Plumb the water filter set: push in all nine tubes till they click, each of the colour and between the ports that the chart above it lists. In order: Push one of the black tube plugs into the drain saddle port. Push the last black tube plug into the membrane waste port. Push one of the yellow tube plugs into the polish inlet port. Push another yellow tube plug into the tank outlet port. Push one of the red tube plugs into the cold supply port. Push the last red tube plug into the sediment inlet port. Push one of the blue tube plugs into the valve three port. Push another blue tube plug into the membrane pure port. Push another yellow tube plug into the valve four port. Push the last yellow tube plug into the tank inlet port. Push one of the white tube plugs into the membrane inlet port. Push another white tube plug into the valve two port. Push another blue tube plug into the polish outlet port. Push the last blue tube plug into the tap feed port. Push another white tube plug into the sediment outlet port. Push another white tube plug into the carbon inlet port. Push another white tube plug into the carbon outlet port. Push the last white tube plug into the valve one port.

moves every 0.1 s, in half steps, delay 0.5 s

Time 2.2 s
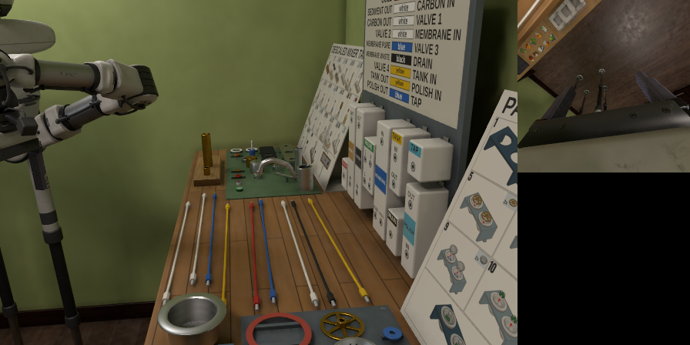C518 R386569432500600500469500405110e425530513

hold
B501498501
B504494505
B508488510
B513482515
B517477519
B521472524
B524467528
B527463531
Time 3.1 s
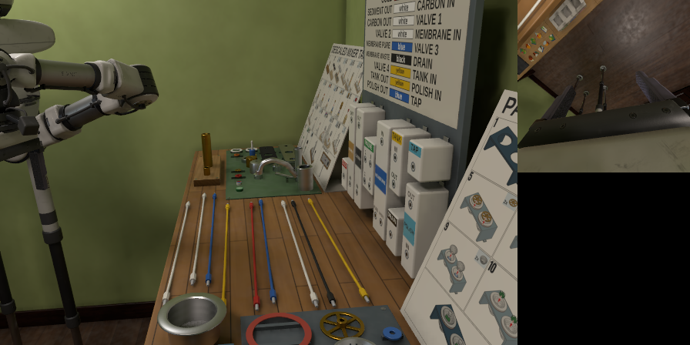C518 R388569432500600500470499405110e426530512

B529460533
B530459535
B531457536
B532457537
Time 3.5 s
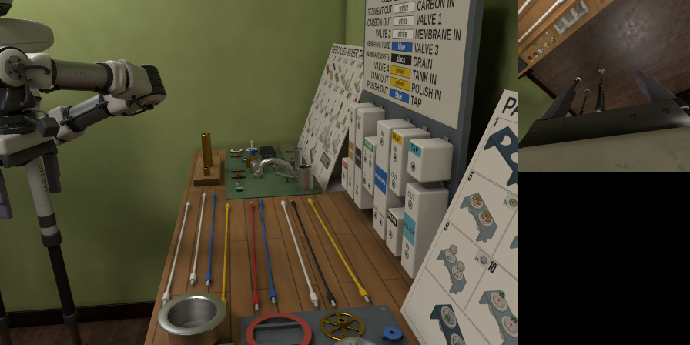C518 R398569426500600500475499403110e431530509

B532457537
B531459536
B529460533
B527463531
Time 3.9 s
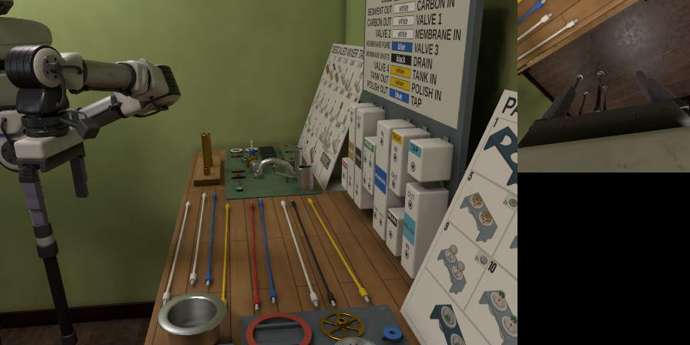C518 R416569418500600500485500401110e440530504

B524467528
B521472524
B517476520
B513481516
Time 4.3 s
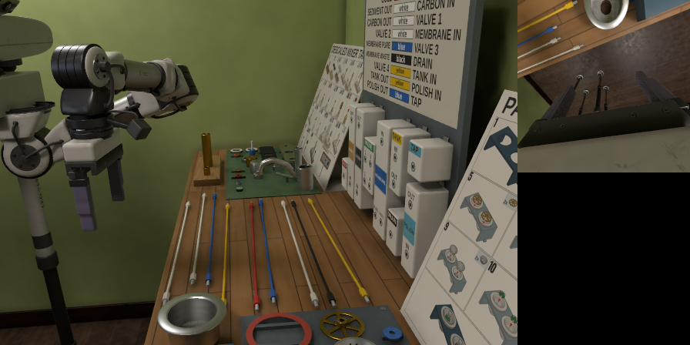C518 R436569412500600500495500400110e451530500

B509487511
B505493505
hold
hold
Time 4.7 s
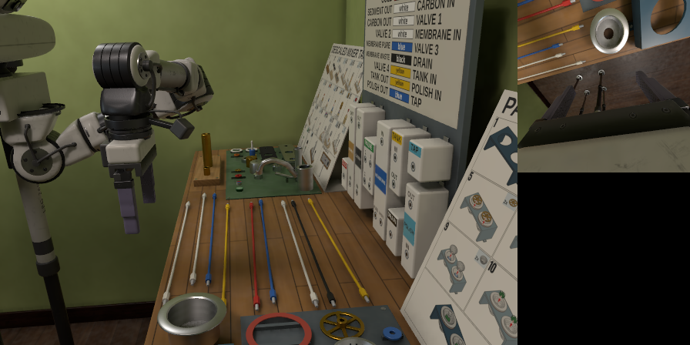C518 R451569409500600500503500400110e460530498

hold
hold
hold
R498500499
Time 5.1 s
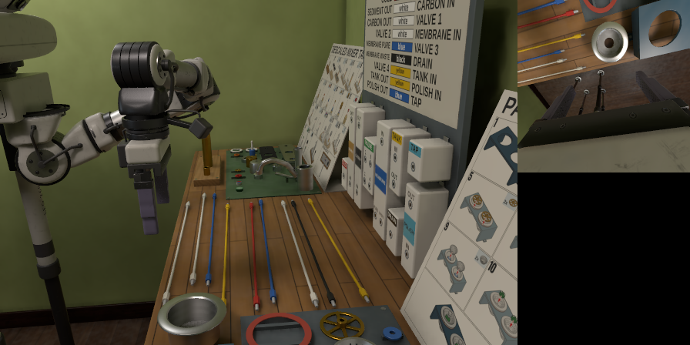C518 R456569408500600500506500400110e463530497

R494500498498498504500
R486502492494496509500e500504504
R477504488490492515500e500506511
R466504484487486521500e499506513
R454500479484482528500e500510515
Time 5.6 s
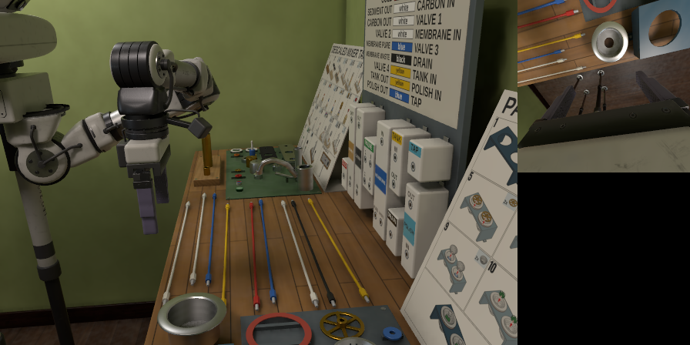C518 R456569408500600500505500400110e463530497

R443496475482478534500e500510517
R437488470479474541500e500514522
R432478466478468549500e498516525
R429464463479464558500e499522528
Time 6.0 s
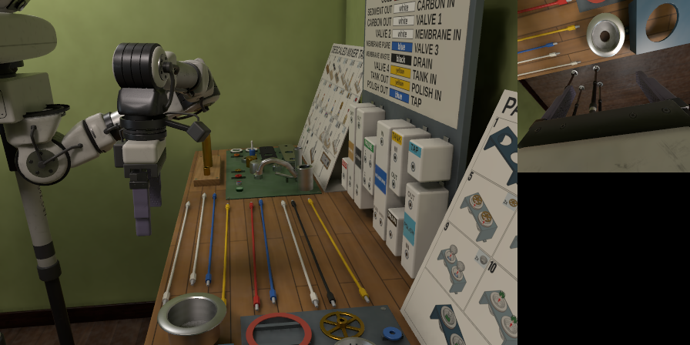C518 R453570406492600495510495401110e463530498

R430450461480458565500e499524530
R435432458483454573500e497524533
R444414458487450581500e496526537
R459398457489446591500e495530539
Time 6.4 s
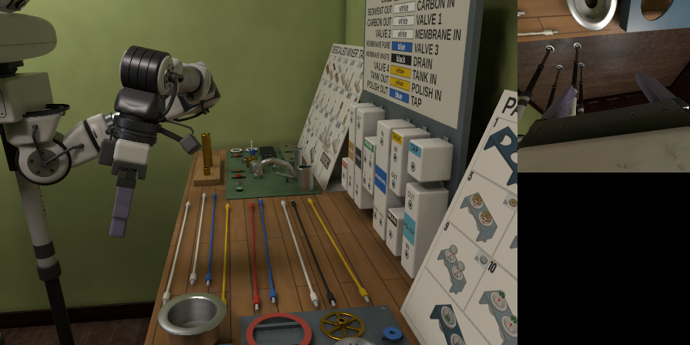C518 R441568401470593479529488405110e463532501

R482386460492444598500e493534543
R510378465497442604500e491536544
R538376470502442613500e489536543
R567382478505444621500e486534544
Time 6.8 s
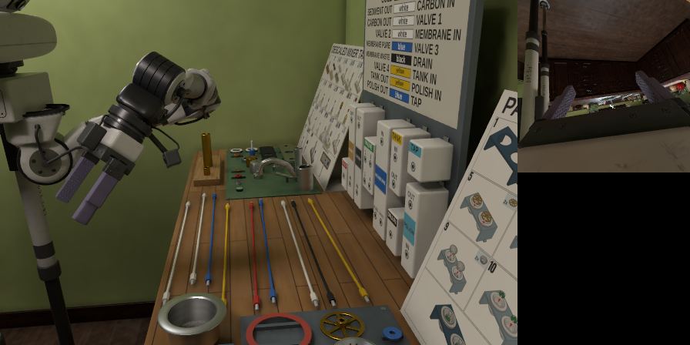C518 R427557393442568455560498420110e463536507

R598398486507446626500e485534543
R626422497509448627500e483534543
R650448509508448624500e481532542
R667478520508446618500
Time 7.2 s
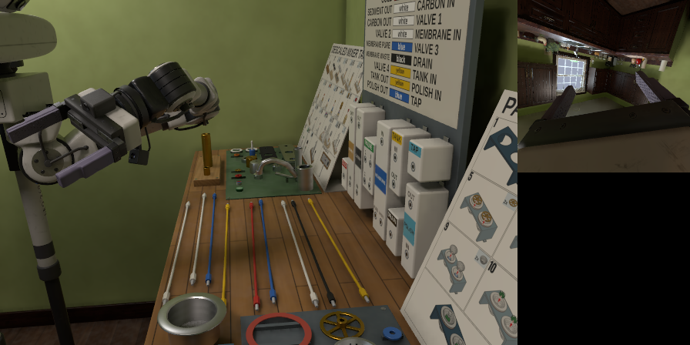C518 R425534385435521427573544447110e461541515

R674510534510444614500
R672538548509444611500
R659564565507444611500
R644584580507444606500e473518539
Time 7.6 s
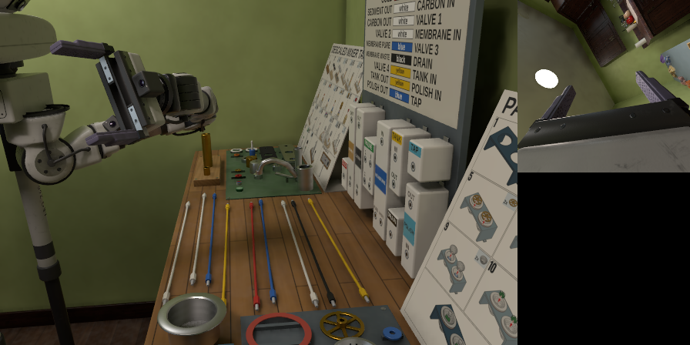C518 R446515383467481407524593472110e458547524

R630598596508442598500e472512536
R617606610509440590500
R600608625510438582500
R578606633509438575500
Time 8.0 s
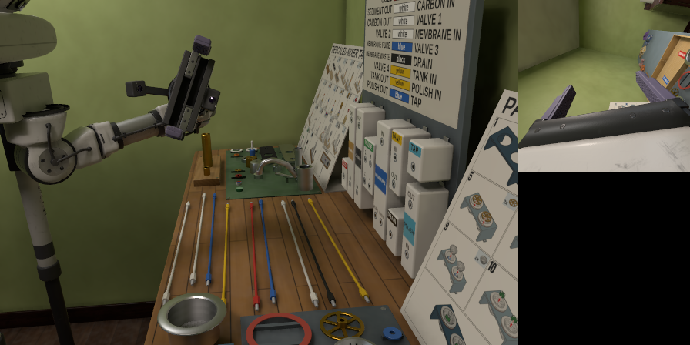C518 R480518390521483404457587475110e453550532

R554602634509440568500e468492530
R532596629510444565500e472494527
R514588626510448560500e473494524
R498578618509452553500
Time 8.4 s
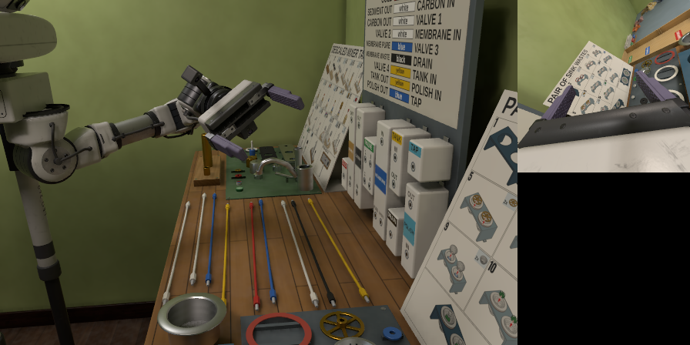C518 R506538410559516421425546453110e447552540

R486568609509454547500
R478558597509460542500
R474548585508464538500e481494514
R473538571509470532500e487500510
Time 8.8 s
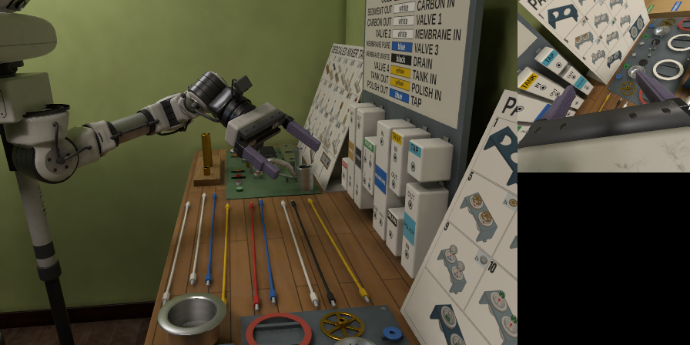C518 R515558437569551450435515426110e441551546

R474530559507476526500
R478522545505480519500
R482516534505486515500
R490508520503492510500
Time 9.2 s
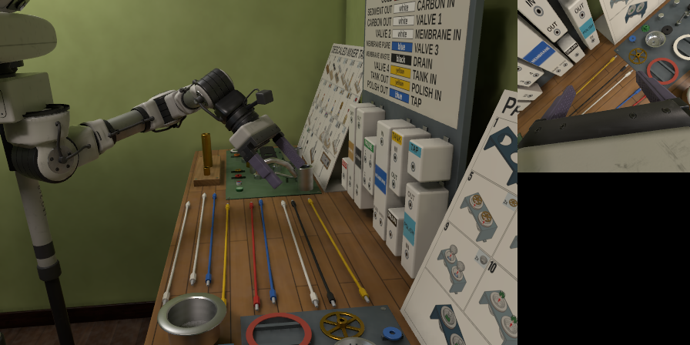C518 R512572458561575473457502410110e435550551

R496504509502496505500
hold
hold
hold
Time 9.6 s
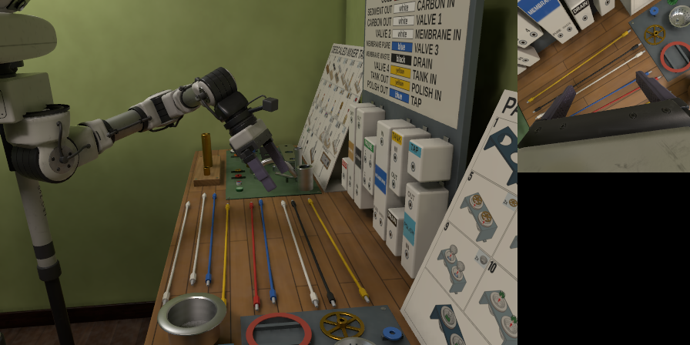C518 R507577469551585485473500404110e432550553

hold
hold
R506506481500508500460
R512514460500518500460
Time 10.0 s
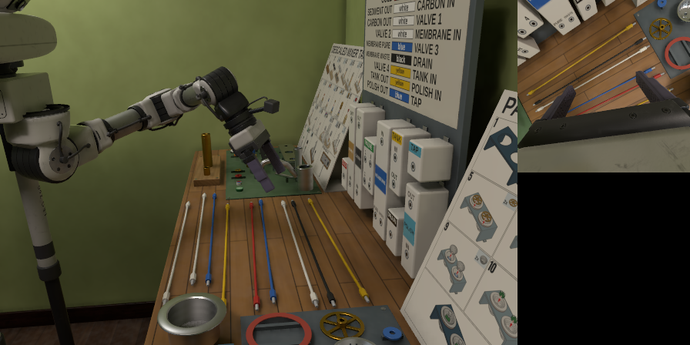C518 R506578471548587488475500403110e431549553

R522526435500536500460
R532534427500552500460
R536540426498560499460e544542466
R539540431498562499460
R537542435499562497460
R538544438501562498460
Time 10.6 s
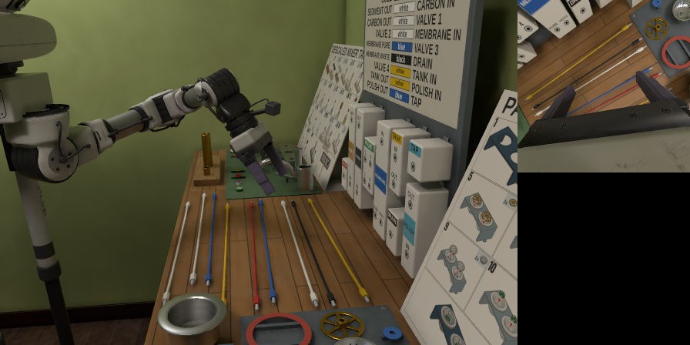C518 R507579467547587485470500405104e434550551

R539546442500562500470
R540548443500562500500e546534441
R542556444499562497500e547534433
R541562446499558497500e545534427
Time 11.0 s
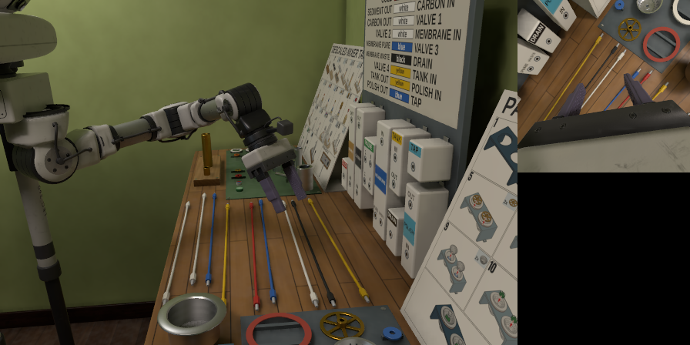C518 R514587452538587468435500424064e443558545

R533566455500546500500e536534433
R526560467501532498500e526524448
R513542484501516498500
R505522493
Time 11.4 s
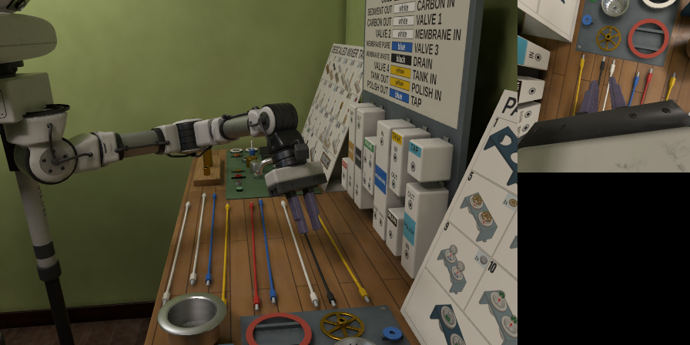C518 R522596440520587454409499459020e453567534

hold
hold
hold
hold
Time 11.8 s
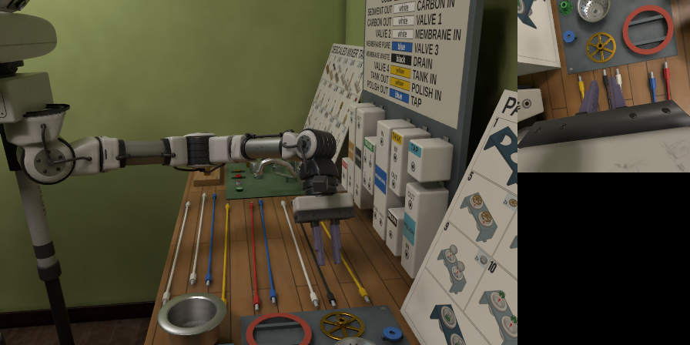C518 R529609431504587450400500492020e460573520

hold
R498512499
R497526497
R498540495
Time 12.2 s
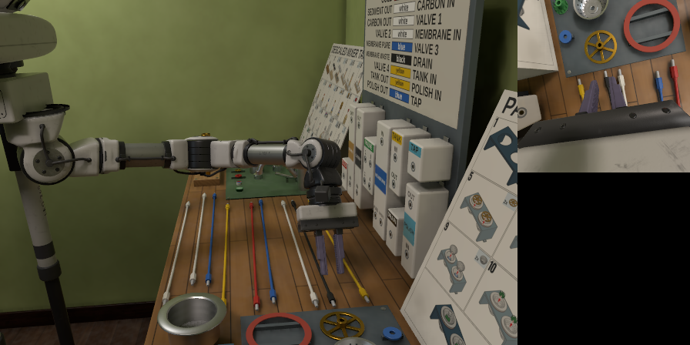C518 R530612430503587450400500494020e461574519

R498542495
R497538497
R498526499
R500512500
R500504500
hold
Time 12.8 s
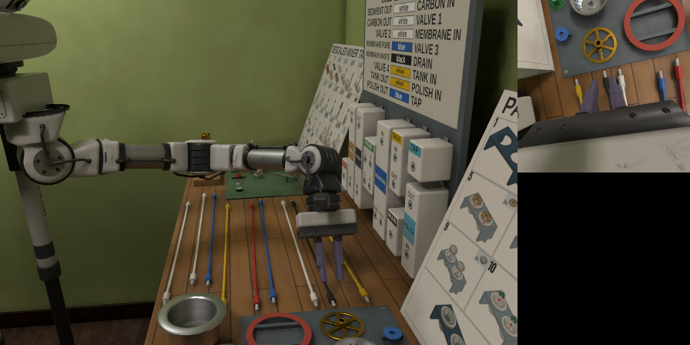C518 R530617429503587450400500494020e461577519

hold
R500502500
R500506500
R500508500
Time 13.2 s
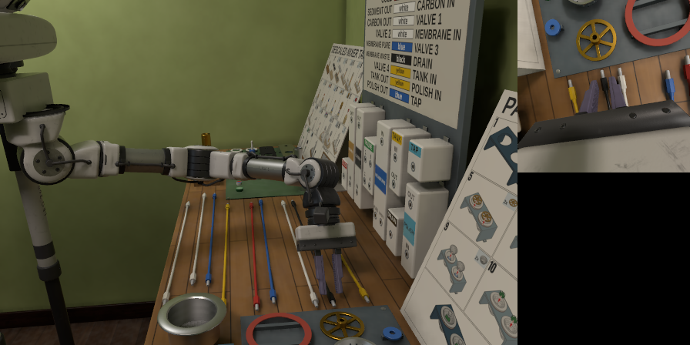C518 R529622429503587450400500494020e460580518

R500508500
R500508500
R500510500
R500510500
R500510500e499498502
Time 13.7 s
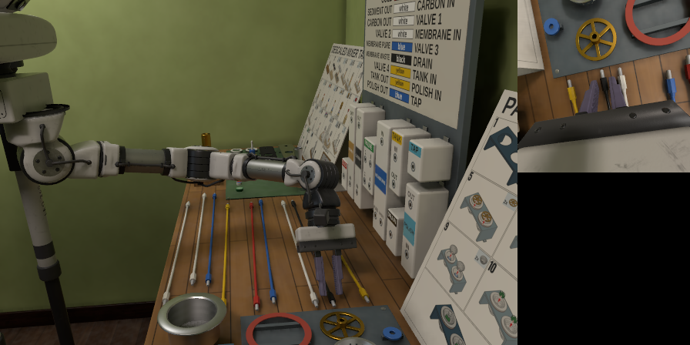C518 R529623429503587450400500494020e460581518

R500500500
hold
hold
hold
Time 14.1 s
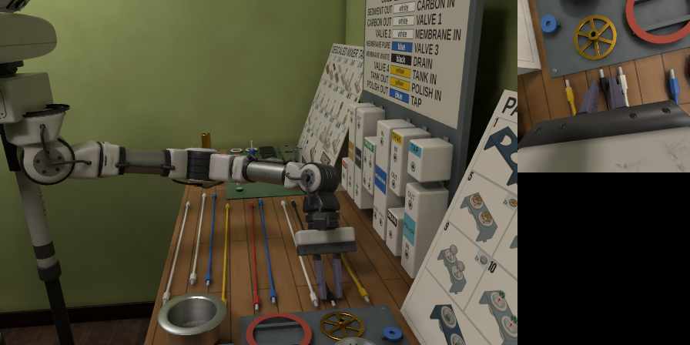C518 R529625429503587450400500494020e460582518

hold
hold
R501500503
R500500504500500500480
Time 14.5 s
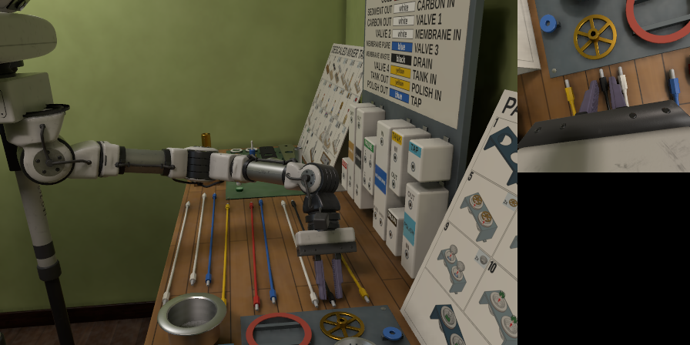C518 R529625429503587450400500494020e460581518

hold
R499500502
hold
hold
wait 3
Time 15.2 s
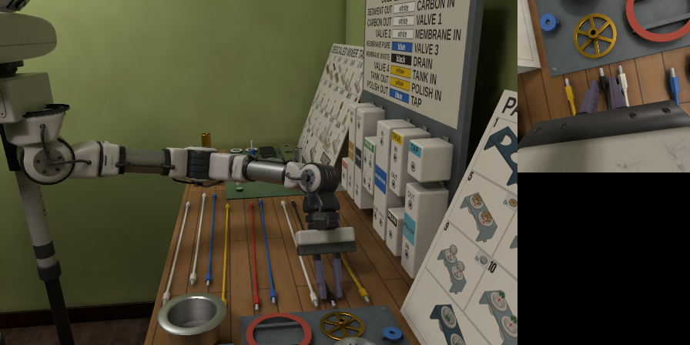C518 R529625429503587450400500494020e460581519

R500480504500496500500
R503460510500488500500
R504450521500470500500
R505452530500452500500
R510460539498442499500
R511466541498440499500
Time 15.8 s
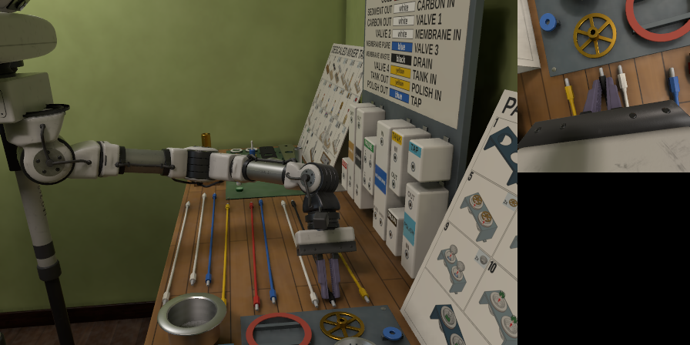C518 R529625429503587450400500494011e460581519

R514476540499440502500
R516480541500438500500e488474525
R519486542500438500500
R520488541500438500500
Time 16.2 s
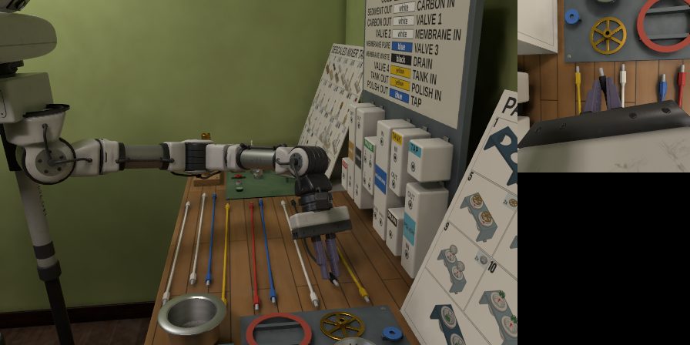C518 R530615434516587453405500469011e457577524

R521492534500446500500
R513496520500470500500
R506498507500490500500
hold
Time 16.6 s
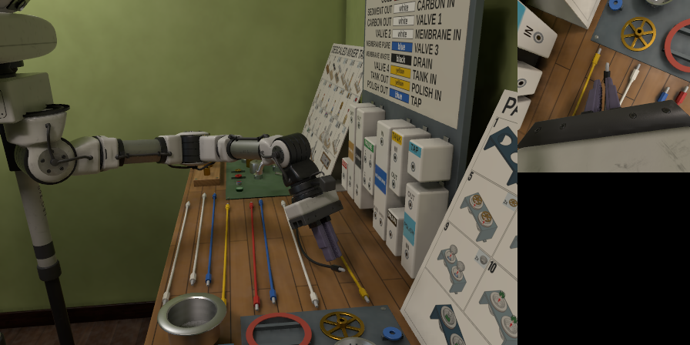C518 R533610443535586463427500432001e454574531

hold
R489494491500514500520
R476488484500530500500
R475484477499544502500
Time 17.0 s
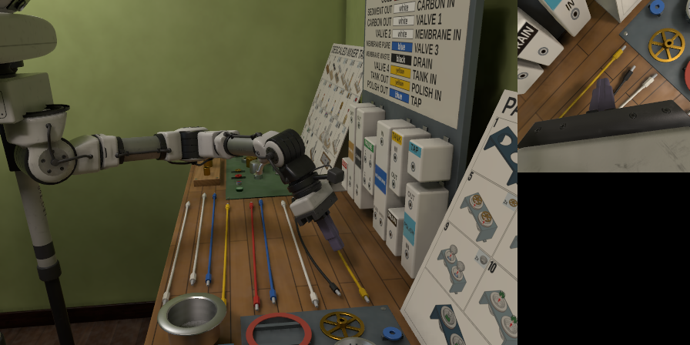C518 R537609448544586475450500413000e453571532

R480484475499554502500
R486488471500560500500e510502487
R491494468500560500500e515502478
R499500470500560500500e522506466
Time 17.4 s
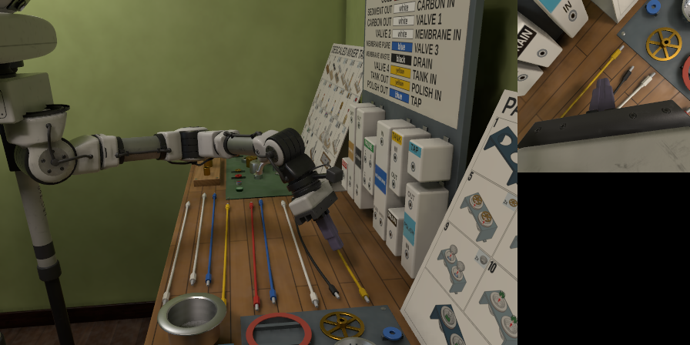C518 R535608447542586472445500416000e453571532

R505512472499558502500e525510459
R507530477500546500500
R506538485500532500500
R503532493500516500500
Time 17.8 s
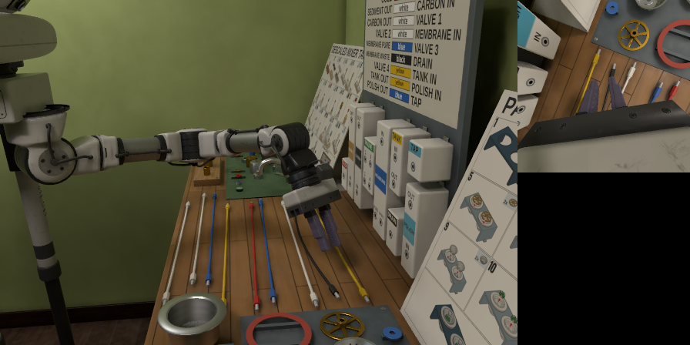C518 R531605442529586459418500443020e453572532

R501516498
hold
hold
hold
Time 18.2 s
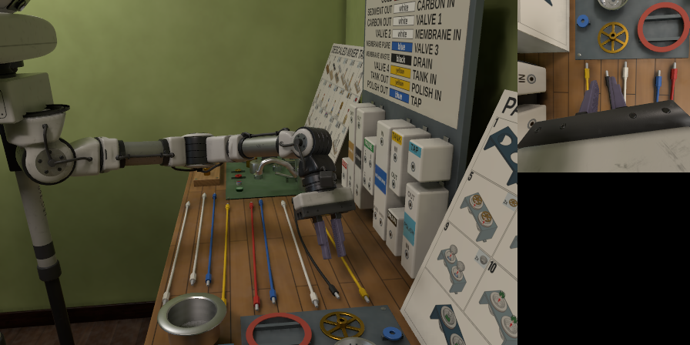C518 R532609437511587451403499476020e458574525

hold
hold
R498516499
R496534498
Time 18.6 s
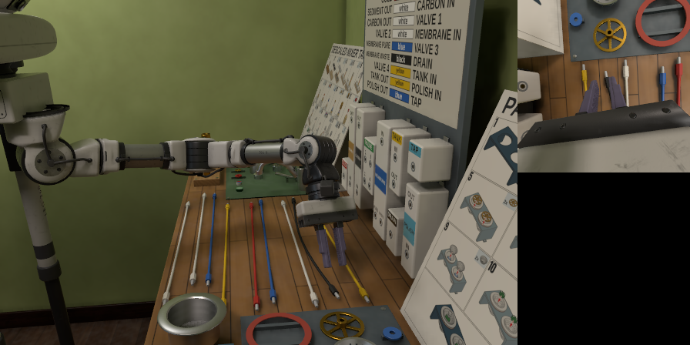C518 R532612436509586451402499480020e458576523

R494552498
R496556498e493526501
R496550498e496520500
R500534500
R500518500
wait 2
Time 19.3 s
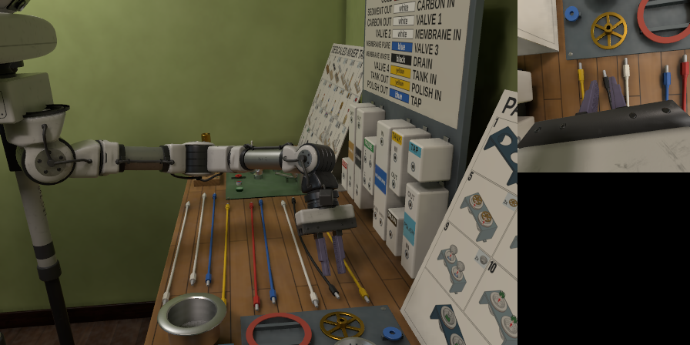C518 R532618436509586451402499480020e458580523

R500504500500500500480
hold
hold
hold
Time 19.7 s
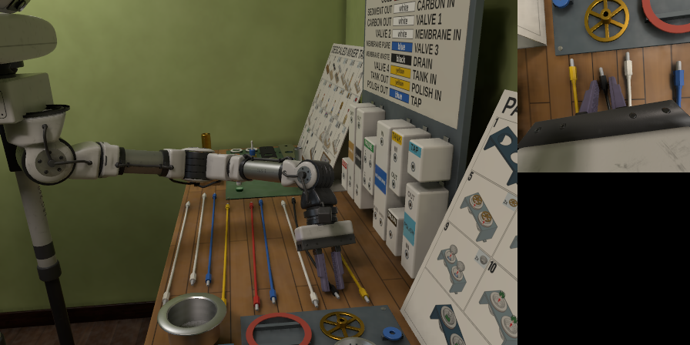C518 R531625436509586450402499480020e457583523

hold
hold
R499484502501494503500
R500462506501486503500
R504446517500468500500
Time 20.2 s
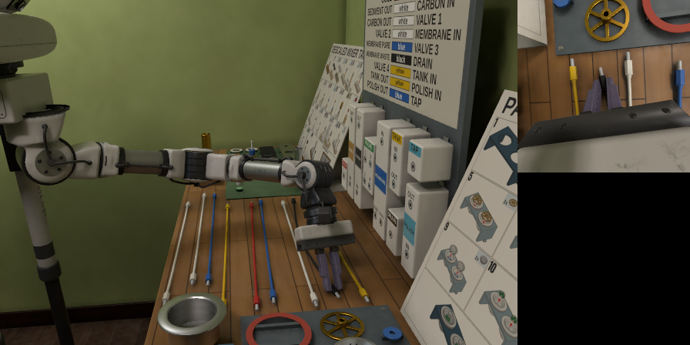C518 R532625436510586450402500480011e457583523

R506448528500450500500e486468535
R508458533500438500500e482468538
R511466537500436500500e485470531
R513474538500436500500e488476523
R517478539500436500500e495476513
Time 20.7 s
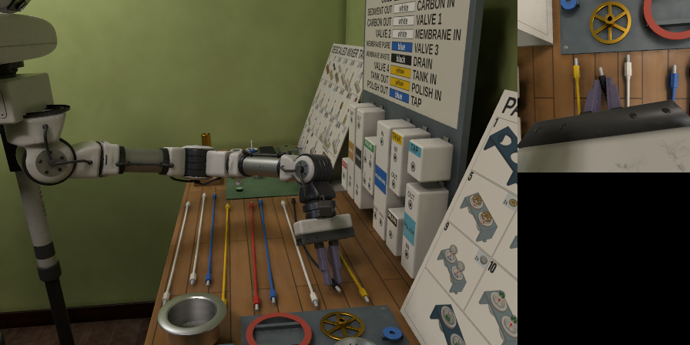C518 R532620437512587452404499473011e457581524

R521484539500436500500e500478504
R526488537500438500500e506478496
R531492536500438500500e512480487
R535494536500436500500e518484477
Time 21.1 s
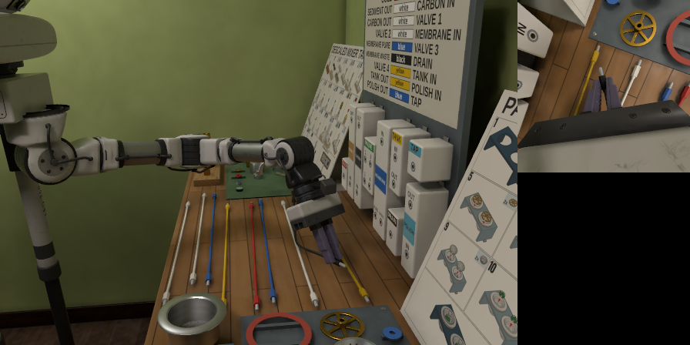C518 R534612444532587461424499435011e453576531

R543496533500436500500e524484467
R551500529500440500500e527484459
R559504524503458499500
R560504518503480499500
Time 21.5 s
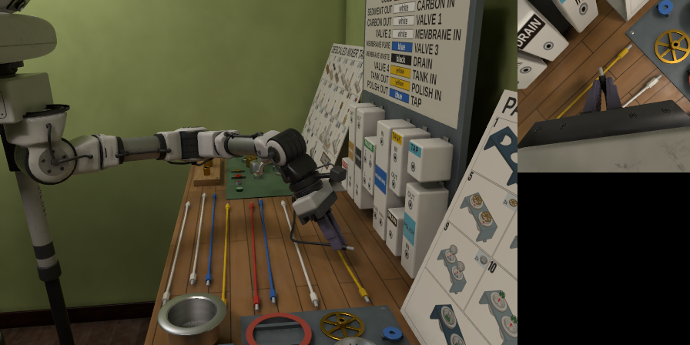C518 R538609451545587479459499409011e453571533

R543504511
R522502505
R508500501
hold
